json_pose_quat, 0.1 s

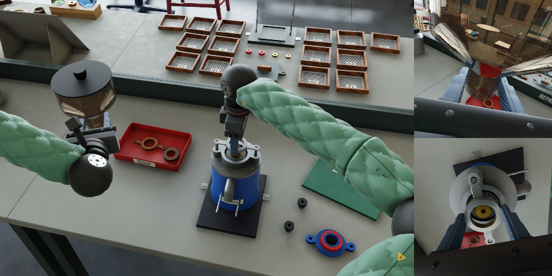R 814 -145 236, 0 0 -100, -100 -7 0, 57. L 669 180 371, 86 48 -16, 49 -87 0, 47. Base. Camera 103 -318 1016, 65 24 -72, 31 -95 -4
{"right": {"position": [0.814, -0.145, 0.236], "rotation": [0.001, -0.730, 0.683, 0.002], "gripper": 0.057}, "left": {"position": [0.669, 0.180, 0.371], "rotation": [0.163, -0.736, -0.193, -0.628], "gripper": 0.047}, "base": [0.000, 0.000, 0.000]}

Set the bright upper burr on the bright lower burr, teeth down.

{"right": {"position": [0.813, -0.145, 0.231], "gripper": 0.047}, "left": {"position": [0.668, 0.180, 0.371], "gripper": 0.037}}
